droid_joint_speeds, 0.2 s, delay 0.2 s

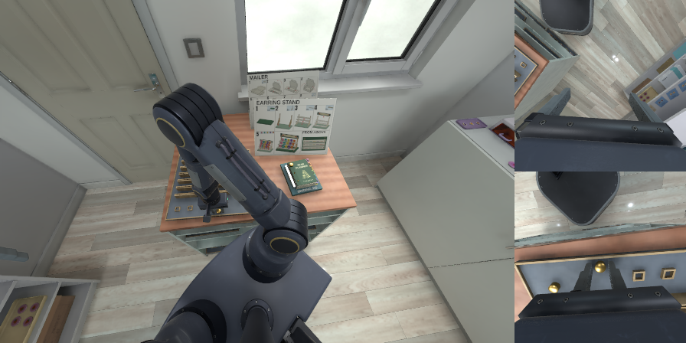R joints -31 50 -26 126 0 12 54, 345 -136 23, -1 0 -100, 65 76 -1, 30. L joints 3 19 -9 82 -17 76 -8, 471 359 300, 0 0 -100, 0 100 0, 110. Torso joints 574. Base. Head -46 56. Camera 23 -50 756, 39 -40 -83, -72 -69 0

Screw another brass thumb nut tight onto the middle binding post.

[0.00, 0.01, 0.00, 0.00, 0.00, 0.00, 0.00, 1.00, 0.00, 0.00, 0.00, 0.00, 0.00, 0.00, 0.00, 0.00, 0.000, 0.000, 0.000, 0.00, 0.00, 0.00]
